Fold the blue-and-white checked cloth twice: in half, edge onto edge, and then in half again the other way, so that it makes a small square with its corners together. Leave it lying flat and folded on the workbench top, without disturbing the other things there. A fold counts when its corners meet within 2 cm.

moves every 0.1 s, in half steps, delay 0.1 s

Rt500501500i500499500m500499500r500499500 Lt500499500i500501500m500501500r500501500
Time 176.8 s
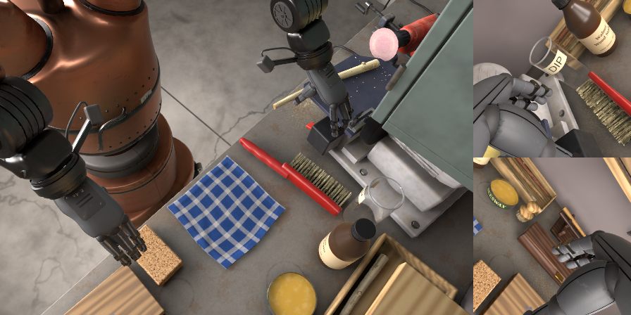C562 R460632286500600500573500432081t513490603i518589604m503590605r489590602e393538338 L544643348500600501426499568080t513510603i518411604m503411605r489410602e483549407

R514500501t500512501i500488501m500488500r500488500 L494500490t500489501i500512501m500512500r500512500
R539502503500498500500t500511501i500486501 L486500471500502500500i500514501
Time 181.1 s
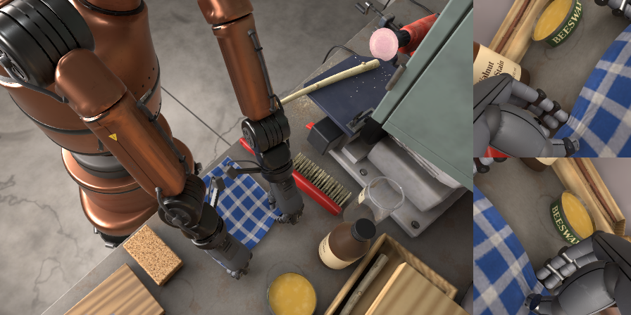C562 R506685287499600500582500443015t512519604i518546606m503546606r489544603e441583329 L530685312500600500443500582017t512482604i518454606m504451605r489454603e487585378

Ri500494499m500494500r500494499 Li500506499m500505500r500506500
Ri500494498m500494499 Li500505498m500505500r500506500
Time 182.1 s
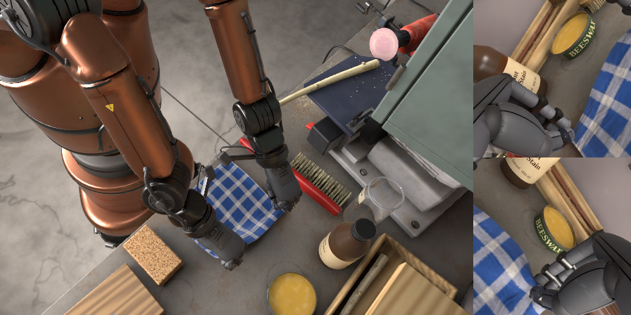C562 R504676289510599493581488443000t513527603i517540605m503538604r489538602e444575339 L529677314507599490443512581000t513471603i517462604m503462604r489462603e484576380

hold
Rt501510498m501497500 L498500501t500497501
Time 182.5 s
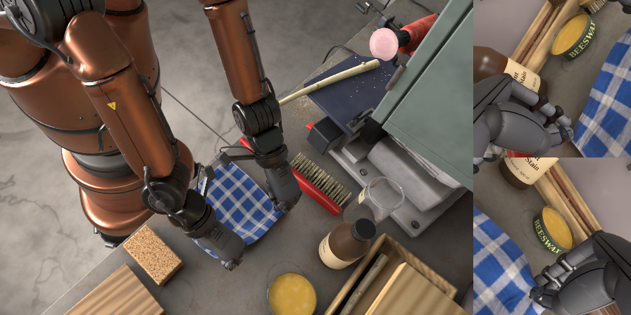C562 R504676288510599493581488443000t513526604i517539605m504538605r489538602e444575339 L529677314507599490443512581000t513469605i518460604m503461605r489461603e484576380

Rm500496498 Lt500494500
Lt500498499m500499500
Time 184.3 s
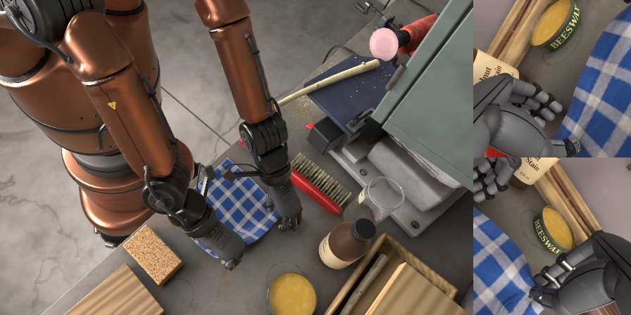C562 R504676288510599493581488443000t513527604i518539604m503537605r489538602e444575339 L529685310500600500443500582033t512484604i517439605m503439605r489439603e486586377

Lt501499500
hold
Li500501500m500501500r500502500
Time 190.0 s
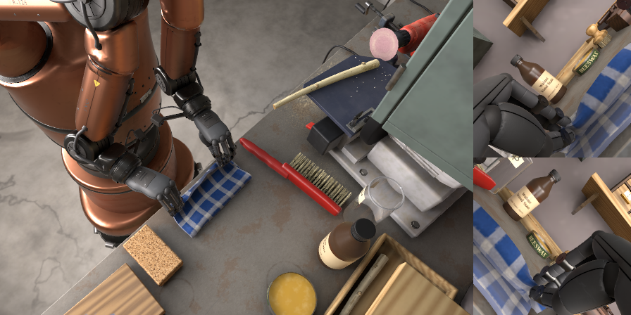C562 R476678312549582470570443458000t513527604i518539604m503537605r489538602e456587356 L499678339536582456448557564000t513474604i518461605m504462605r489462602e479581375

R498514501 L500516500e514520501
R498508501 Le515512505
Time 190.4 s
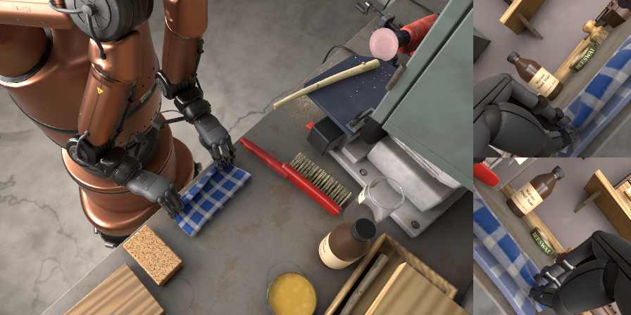C562 R476681312549582470570443458000t513527604i518539604m503537605r489538602e456589356 L499681339536582456448557564000t513474604i518461605m504462605r489462602e481583375

hold
hold
R506500494 L506500494
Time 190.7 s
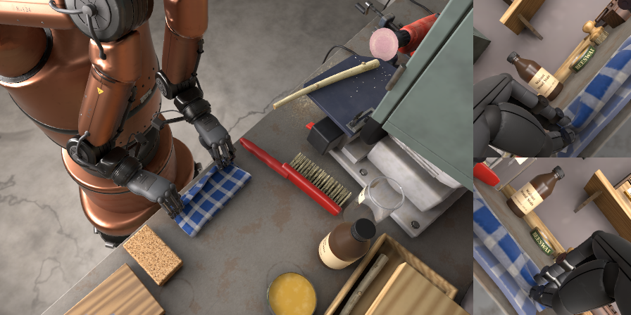C562 R476681312549582470570443458000t513527604i518539604m503537605r489538602e456589356 L499681339536582456448557564000t513474604i518461605m504462605r489462602e481583375

R512500489 L510500490
R508498491 L508498491
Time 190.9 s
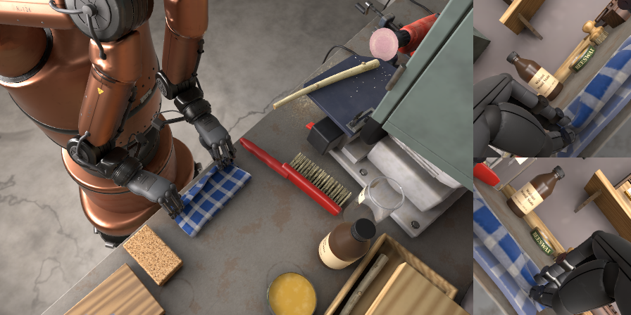C562 R477681312549582470570443458000t513527604i518539604m503537605r489538602e456589355 L500681338536582456448557564000t513474604i518461605m504462605r489462602e481583375

hold
hold
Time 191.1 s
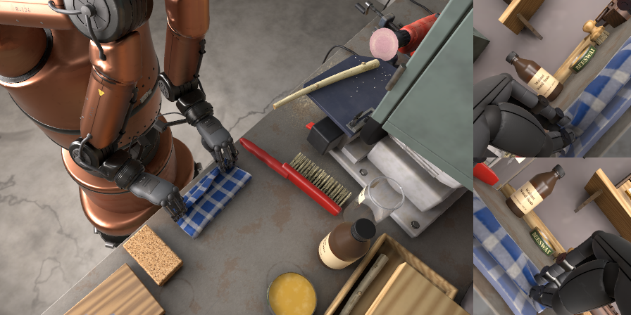C562 R478681311549582470570443458000t513527604i518539604m503537605r489538602e456589355 L501681338536582456448557564000t513474604i518461605m504462605r489462602e481583375

hold
R500498500t501510497i499495498m501500499r500502501 Lt500491498i499505498m500502499r500498500
R500496500t500502499i500507502m500510501r499510501 L500496500t500498499i500494501m499492500r500493500
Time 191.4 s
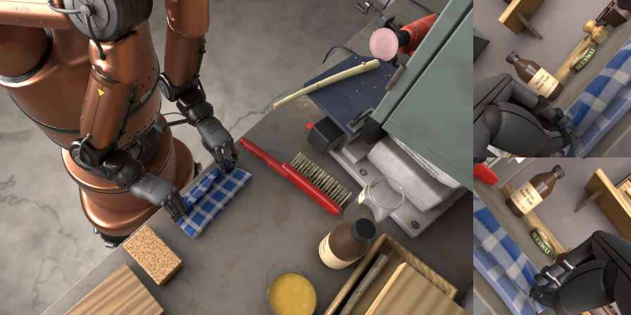C562 R478681311549582470570443458000t513527604i518539604m503537605r489538602e456589355 L501681338536582456448557564000t513474604i518461605m504462605r489462602e481583375

R498494501t500493500i500517502m500518501r499519501 L498492501t500506500i500483501m499483501r499482501
R498492504t500490500i500520501m500520501r500518500 L498490504t500509501i500479501m500482501r500482500
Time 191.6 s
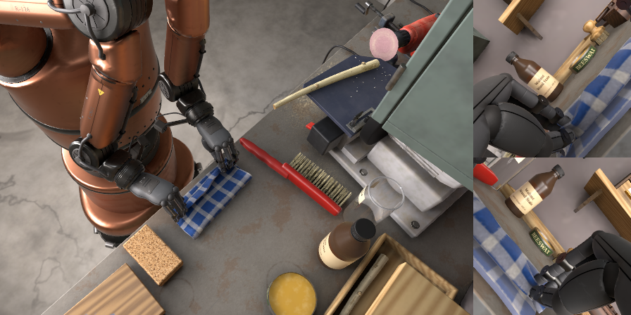C562 R478680311549582470570443458000t513527604i518540605m503540605r489541603e456588355 L501681338536582456448557564001t513474604i518460605m504460605r489460602e481582375

R496490505t500490501i500518500m501513500r501511499 L496492505t500509501i500482499m500488499
R491492508i500510498m500509499r501508499 L492492507m500491499r501491499
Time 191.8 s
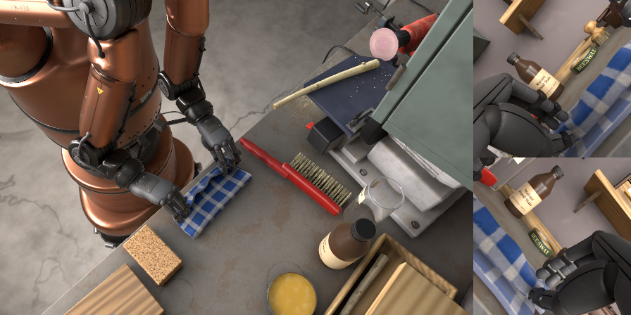C562 R478679311549582470570443458022t513521604i518555606m503555606r489556603e455587356 L501680338536582456448557564022t513479604i518445606m503445606r489445603e481581376

R486492515t500498500i500504499e502498511 L485492513
R480490521e503498517 L478492522i500499500r500496500
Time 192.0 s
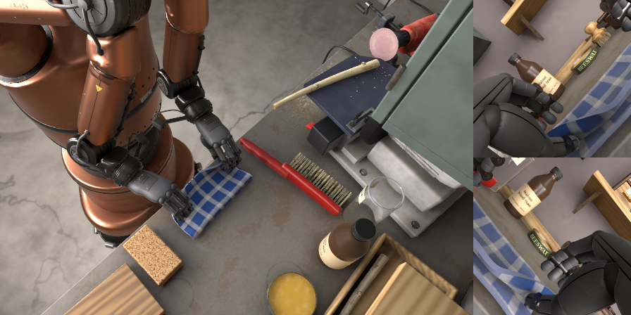C562 R476678312549582470570443457030t513517605i518561605m503560605r489560602e455587357 L500679339536582456448557564030t513482604i518439605m503441605r489441602e480581376

R474484527m500501500e501490513 L474484527
R472476528500498500500 L470474531501500502500
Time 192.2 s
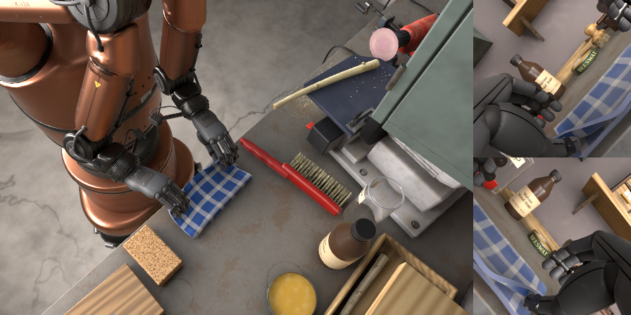C562 R474677315549582470570443458031t513518604i518561605m503561605r489562602e456586358 L497678342536582456448557564032t513483604i518438605m503439605r489439602e480580376

R482472520499486505500 L469472530511504507500
R494474510498474513500 L471474526522506515500
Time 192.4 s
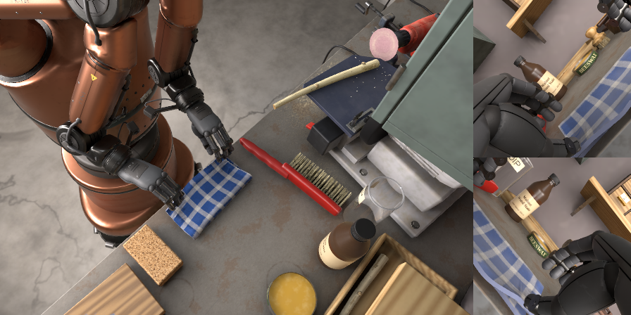C562 R471674318549582471571443459031t513518604i518561605m503562605r489562602e455583359 L493675345535583457448555565032t513483604i518438605m503439605r489438602e479575377

R504476507498468517500 L473472525527506519500
R510478506498468517500 L472472523527506519500
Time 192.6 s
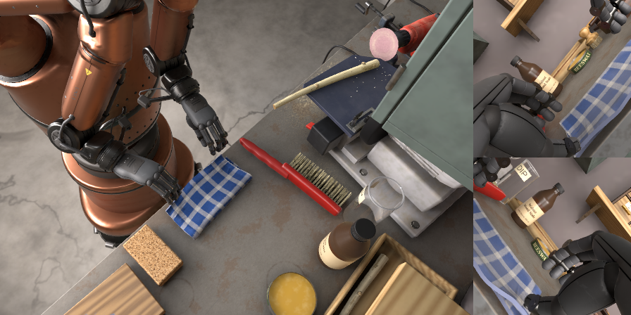C562 R471672318548584475577446465031t513517604i518561605m503562605r489562602e455581360 L491673347530587462447548569032t513483604i518438605m503439605r489438602e478571379

R515480505497468515500 L473472520527506519500
R520482507497468515500e492478518 L473472518528506521500
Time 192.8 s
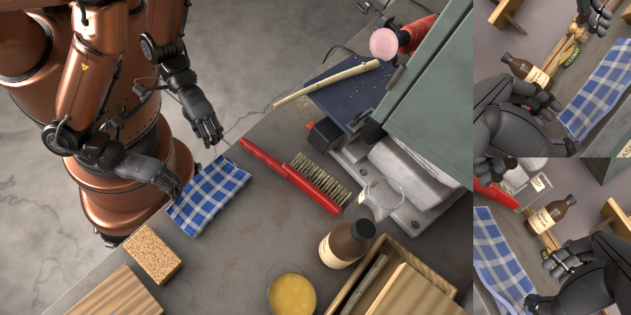C562 R472670319545587480584451476031t513517604i518561605m503562605r489562602e453578361 L488670350523593471445537575032t513483604i518438605m503439605r489438602e476562385

R523486508497468515500e496482521 L475472517528508521500
R528486509498468517500e494484517 L477470516527508519500
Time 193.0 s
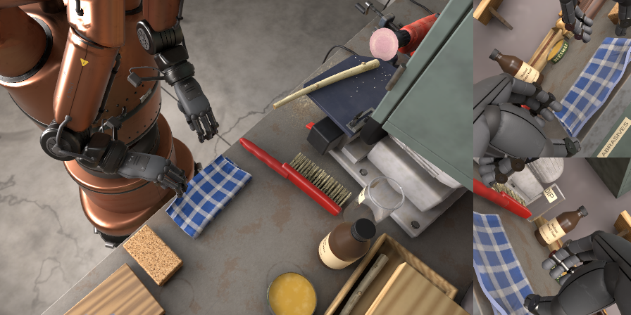C562 R475668320541590485590457490031t513517604i518561605m503562605r489562602e452575364 L484666353513598483445521580032t513483604i518438605m503439605r489438602e473550395

R531488510498468517500e495484515 L479472512525506515500
R533490509497468515500e496490514 L482478508522504515500
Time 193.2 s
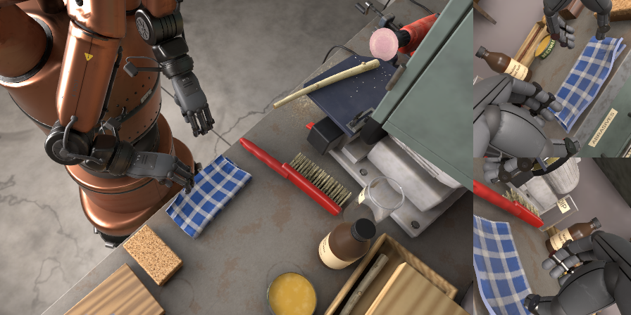C562 R478667321537592490593463501031t513517604i518561605m503562605r489562602e452573366 L481663355506600492446510583032t513483604i518438605m503439605r489438602e470545400

R537492511497468515500e499494514 L487484505516502512500
R538496513497470515500e503500512 L492488502509502508500
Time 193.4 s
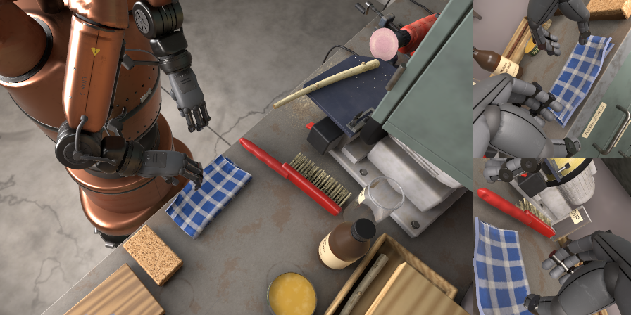C562 R481666322532594493594469513031t513517604i518561605m503562605r489562602e452572367 L479661356501600500447501585032t513483604i518438605m503439605r489438602e467542403

R539500515497468515500
R540502516498468517500e499500498
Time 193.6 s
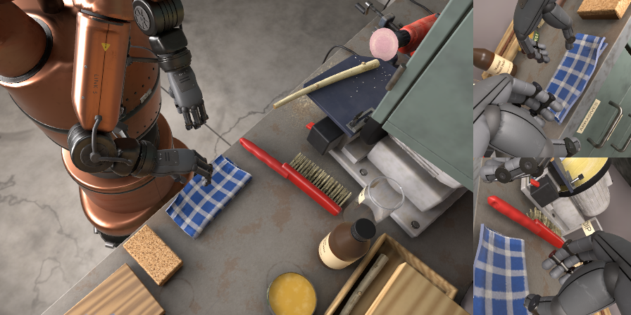C562 R484665324528596495594473522031t513517604i518561605m503562605r489562602e452572368 L478660356498600502447497585032t513483604i518438605m503439605r489438602e467541404

R542504517498470517500e497496490
R543504519497468515500
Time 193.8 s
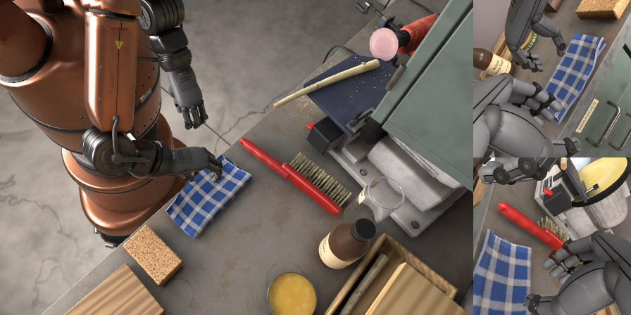C562 R490666326521598498591481536031t513517604i518561605m503562605r489562602e452572367 L478660356498600503447497585032t513483604i518438605m503439605r489438602e467541404

R542508520497468515500
R541514523499468514500e508520493
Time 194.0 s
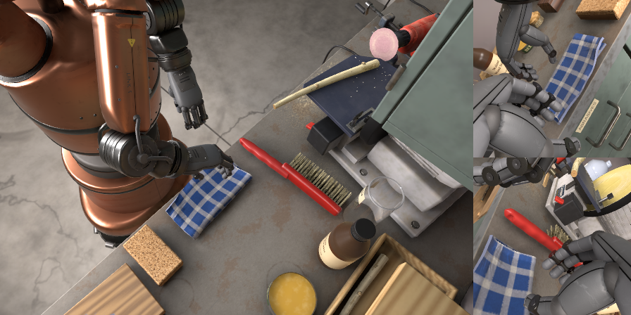C562 R494667328515599499587487547031t513517604i518561605m503562605r489562602e453574367 L478660356498600503447497585032t513483604i518438605m503439605r489438602e467541404

R540516525499468514500e506518487
R536516526497470515500e509524492 L498498501
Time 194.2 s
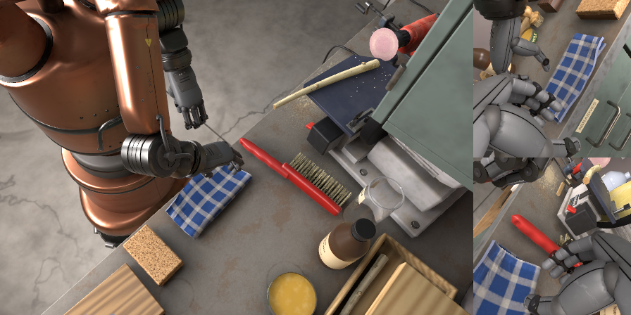C562 R498668330511599500583491555031t513517604i518561605m503562605r489562602e453575366 L478660356498600503447497585032t513483604i518438605m503439605r489438602e467541404

R530514524498476513500e508522493
R522512522499480510500e504514486
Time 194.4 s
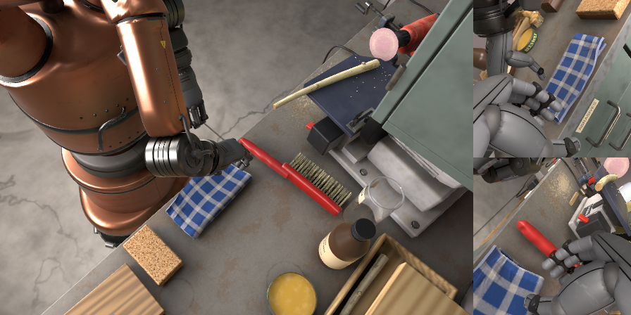C562 R502671333503600500575497567031t513517604i518561605m503562605r489562602e454579365 L478660356498600503447497585032t513483604i518438605m503439605r489438602e466541404

R510506510499488505500
hold
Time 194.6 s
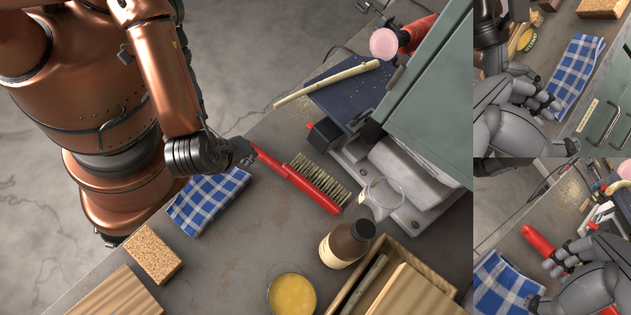C562 R504672335500600500571500571031t513517604i518561605m503562605r489562602e455580364 L478660356498600503447497585032t513483604i518438605m503439605r489438602e466541404

R500500500
hold
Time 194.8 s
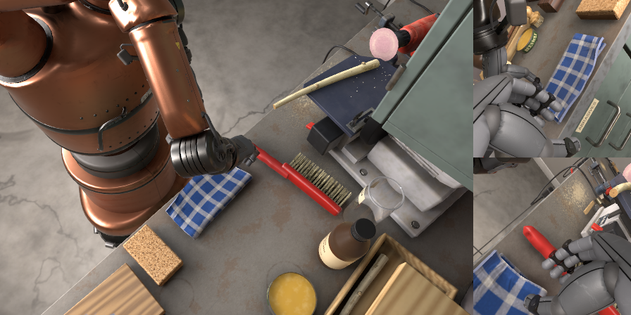C562 R505672335500600500570500572031t513517604i518561605m503562605r489562602e455580364 L478660356498600503447497585032t513483604i518438605m503439605r489438602e466541404

R501500502 L500500500
R505512509
R512526516e503512494
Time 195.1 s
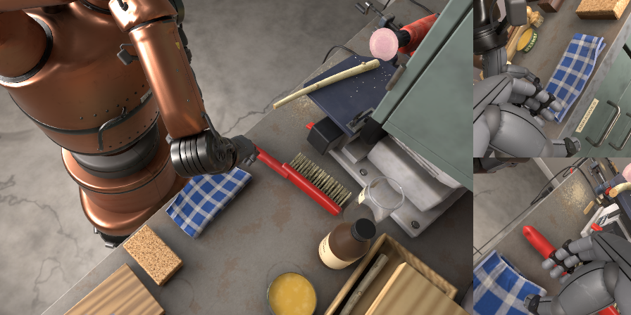C562 R505672335500600500570500572031t513517604i518561605m503562605r489562602e455580364 L478660356498600503447497585032t513483604i518438605m503439605r489438602e467541404

R511538515e503514485
R507542508e505522485
